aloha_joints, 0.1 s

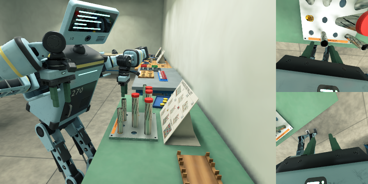R joints 136 79 -78 122 -67 115 -131, 344 -388 316, 1 0 -100, -1 -100 0, 44. L joints 132 37 -95 133 105 -85 106, 334 122 198, 0 1 -100, 20 -98 -1, 52. Torso joints 427. Base. Camera 836 -837 542, -37 88 -29, 92 40 2
[2.311, 0.650, -1.656, 2.316, 1.828, -1.488, 1.849, 0.47, 2.376, 1.378, -1.357, 2.125, -1.177, 2.009, -2.292, 0.40, 0.427, 0.000, 0.000, 0.000]

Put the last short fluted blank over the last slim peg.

[2.345, 0.806, -1.619, 2.356, 1.893, -1.550, 1.762, 0.47, 2.376, 1.377, -1.357, 2.125, -1.177, 2.009, -2.291, 0.40, 0.427, 0.000, 0.000, 0.000]
